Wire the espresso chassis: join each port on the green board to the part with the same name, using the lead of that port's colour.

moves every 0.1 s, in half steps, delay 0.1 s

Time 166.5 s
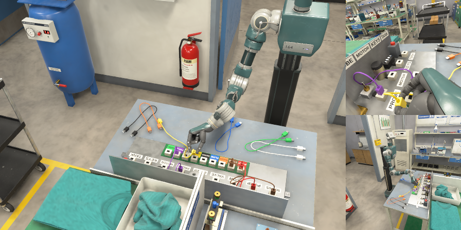C543 R507777491477570433405500532005t515532624i516560625m506545562r490544555l478542550e571762592

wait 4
R501498501
hold
hold
R504502502500498503500
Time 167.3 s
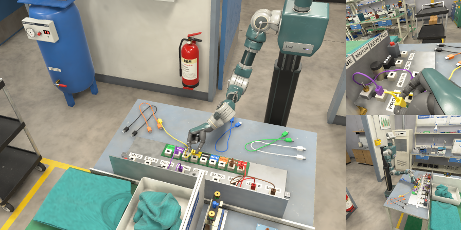C543 R507777491477570433405500532005t516532625i516560625m506545562r490544555l478542550e571762592

R506508500500496506500
R506514503
R504514502
R503512500
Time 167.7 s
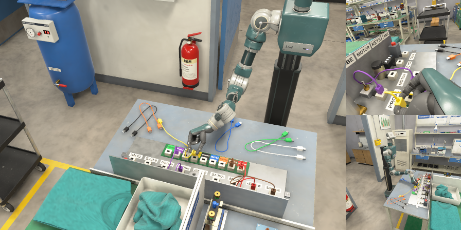C543 R507779492476570432405498531005t516532625i516560625m506545562r490544555l478542550e571762593

R503510500t501516495
R503510500
R503510503
R501508501
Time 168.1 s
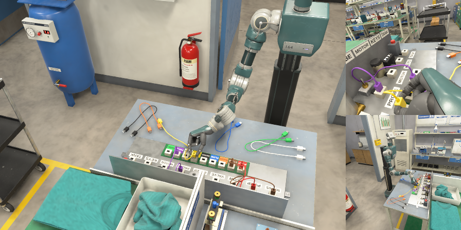C543 R507781491476570432405498531005t516532624i516560625m506545562r490544555l478542550e572763593

Rt501519493i503482493
Rt501522492i504479491
Rt501525490i504476489
R503504503t502529487i505472486
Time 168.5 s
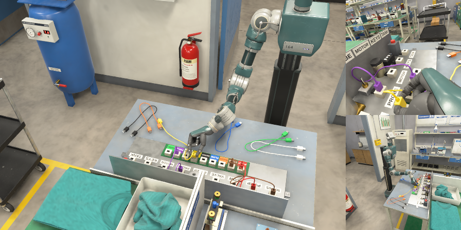C543 R507782491476569432405498531005t516532624i516559625m506545562r490544555l478542550e572763593

R503504506t502532485i504469484
R504506507
R505508509
R505510509t501531486
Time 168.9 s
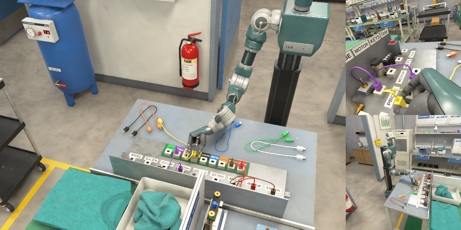C543 R507782492476569432405498531004t517533624i516559625m506545562r490544555l478542550e572763594

R507510507
hold
hold
hold
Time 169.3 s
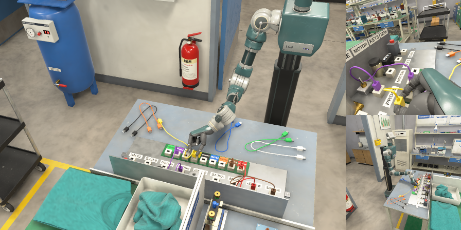C543 R508782493476569432405497531004t517533624i516559625m506545562r490544555l478542550e572763595

R503514503t501535483i507465481
R503516503t502536482i508464480
R504520504
R504522504t501536482e496500504
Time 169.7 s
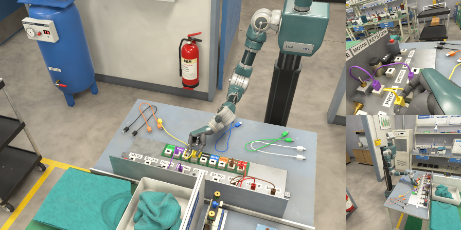C543 R508783493476569431405497530004t517533624i516559625m506545562r490544555l478542550e573763595

hold
hold
hold
hold
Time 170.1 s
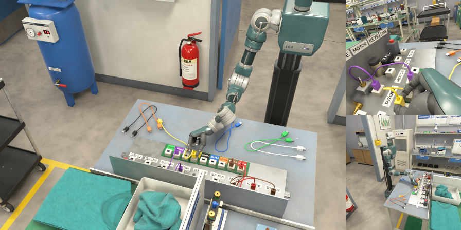C543 R508783493476568431405497531003t518534624i516560625m506545562r490544555l478542550e572763595

R507526505500500506500e494502514
R510534505497500514500e488502525
R510538505498500513500t502536482e492502521
R507530505501502507500e500500508
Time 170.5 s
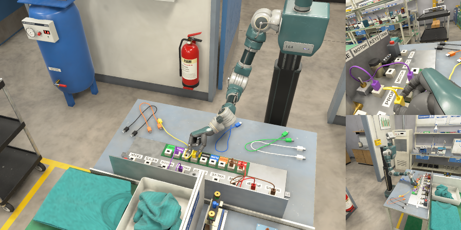C543 R508785493473566430405493530003t518534624i516560625m506545562r490544555l478542550e570763598

R504530504504502502500
hold
hold
hold
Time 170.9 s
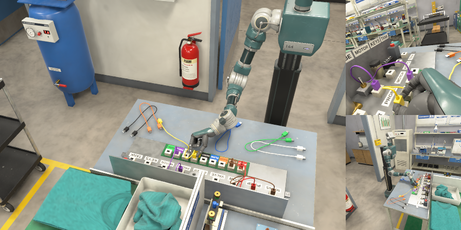C543 R508785493469563429406489531003t520534624i516560625m506545562r490544555l478542550e570763599

R503512500
R501498499
R501492499
R503490500
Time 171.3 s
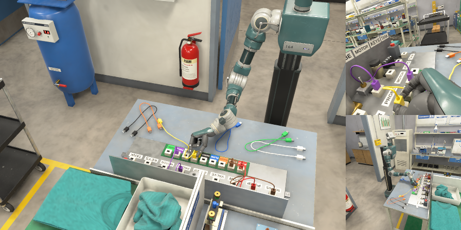C543 R508785493470565430405490531003t519534624i516560625m506545562r490544555l478542550e570763599

hold
R503492500t502533484i507466482
Rt502534483i507465481
Rt503536482i508464480
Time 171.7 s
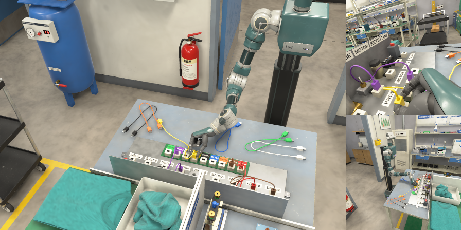C543 R508784493470565430405490531003t518534624i516560625m506545562r490544555l478542550e570763598

R504498502
hold
hold
hold
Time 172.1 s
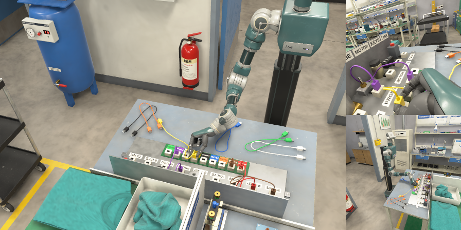C543 R508784493470565430406490531003t518534624i516560625m506545562r490544555l478542550e570763598

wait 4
Rt503534483i507465481
Rt501517494i503482493
Rt500499500i500500501
Ri500501500
Rt500498500i500501500
Rt500498500i500501499
Rt500497500i500502499
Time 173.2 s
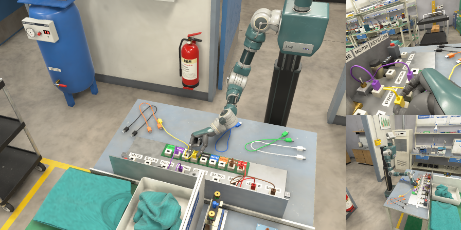C543 R509784493470565430406490531007t518532624i515563626m506545562r490544555l478542550e570763598

R501500501t499494500i500506499m500500502r500499502l500499501
Rt498495500m500499507r500497504l501498505
Ri500503500m500499506r500497507l501497505
Rt498499500m500500506r500499504l500498506
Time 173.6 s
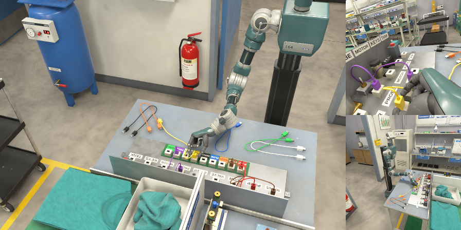C543 R508784493470565430405490531015t517526624i515569625m506544567r490542558l479541553e570763598

R501490507i500499500m500500502r500500502l500500503
R501478518m500500502r500500502l500500503
R491468538497500494500m500500502
R478468558494500484500r500500502
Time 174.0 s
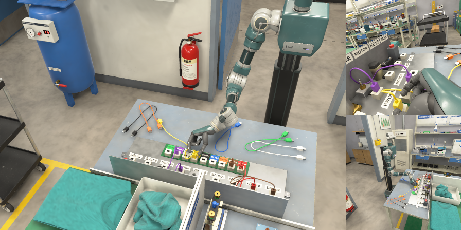C543 R508782495470565430405490531015t515526624i515569625m506544570r490541563l478539558e570763599

R466472572501496480500m500500502r500500502l500500501
R459476573518490484500t500498500i500501500m500500502e441480554
R456478567537484487500t500496500i500504500m500500502r500500502e420466540
R453482564554478488500m500500502e407452523
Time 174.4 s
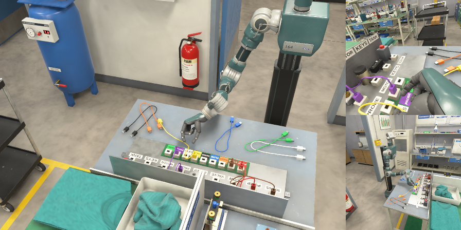C543 R501777509481572434404500527016t515525624i515569625m507544573r490541565l478539559e564762610

R452486563564474487500e405444509
R451488562568474489500e409440499
R452494560570474493500
R452498560570472496500
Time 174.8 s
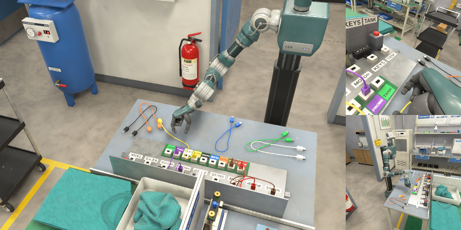C543 R491775523497595470401500510021t515522624i515572625m507544574r490541566l478539559e545752613

R454502559569472499500
R454504559568474503500
R454508559568474506500
R454510559569474510500
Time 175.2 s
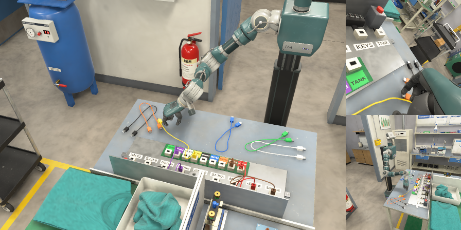C543 R481776537498599517400500490021t515522624i515572625m507544574r490541566l478539559e533741611

R455516557566474513500
R456522559563474516500
R461524555555478515500
R468526545539484513500
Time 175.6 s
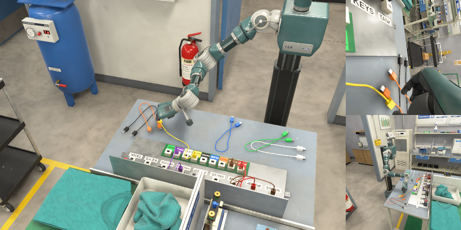C543 R471780551483580558404500472021t515522624i515572625m507544574r490541566l478539559e528734609

R477524532521490508500
R488522519508496503500
R497514508
hold
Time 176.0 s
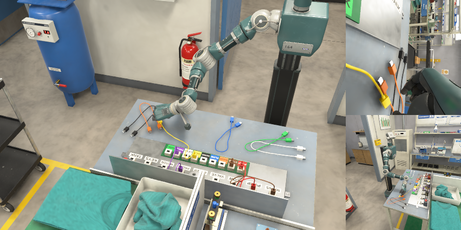C543 R466784557476570567406500467021t515522624i515572625m507544574r490541566l478539559e528734610

hold
hold
R508508503500502511500t500502500i500497500
R513518505498502521500t500503500
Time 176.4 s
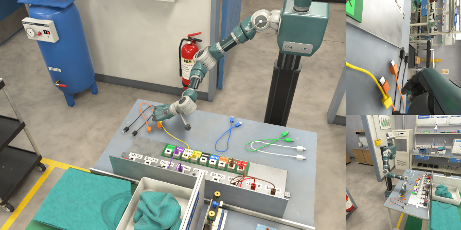C543 R466785557475570567406498467021t515522624i515572625m507544574r490541566l478539559e528734610

R514518503497502527500t500507499i500493499m500500498r500500498l501500499
R508508503497504527500t500502500i500497500m499500500r500499500l501500500
R504512502499504517500t500502500i500497500
R500522500t500499501i500501501m500500501l500500501
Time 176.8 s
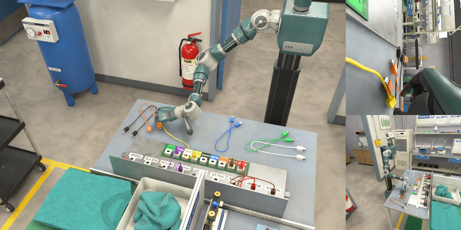C543 R467788558465566566407482469014t515527624i515567625m506543573r490540565l479539559e530737611

R497522500t500501500i500498500
R500516500t500507499i500492498m500500498r500501498l500500498
R501508501t500501500i500498500m500500501r499500500l500499500
R501504501i500502500m500500501l500500501
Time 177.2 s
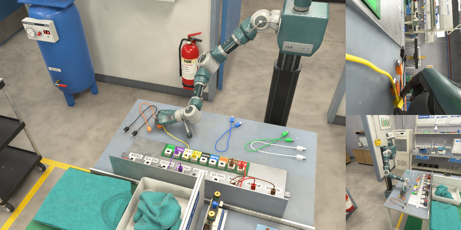C543 R467792557465566567407482469009t515530624i516563624m506543573r490540565l479539559e532739609

Rt500497501r500500501l500500501
hold
Rt500502500i499499500
Rt500505500i500497500
Rt500505500
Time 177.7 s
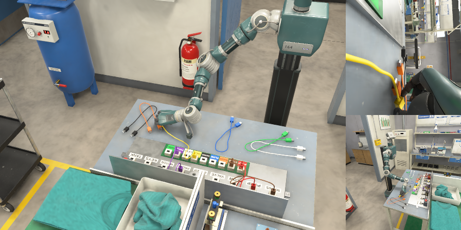C543 R466792557465566567407482469011t515529624i515566625m506543574r490540566l479539559e532739608

Rt500504500i500496500
Rt500504500
Rt500502500i500499500
Rt500505499i500496499m500500499
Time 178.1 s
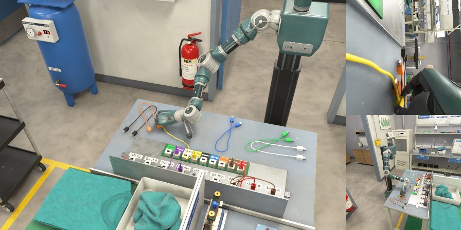C543 R466792557465566567407482469006t515533625i515564625m506543574r490540566l479539559e532739608

Rt501510497i502490497m500500497r500500497l500500498
Rt501514496i502487496l501500497
Rt501513496m500500497r500500497
Rm500500497r500500497l501501497
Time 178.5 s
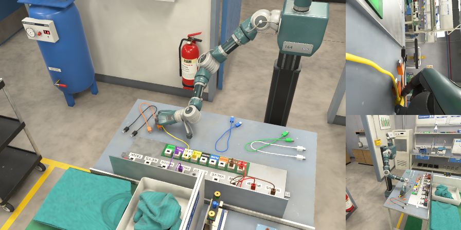C543 R466792557465566567407482469004t515535624i516563625m506543572r490540563l479539557e532739608

Rm500500497r500500497
Rm500500497r500500497l500500498
R503494500i502487496m500500497r500500497l500500498
R506476495t501513496i502486496m500500497l500500498e492488500
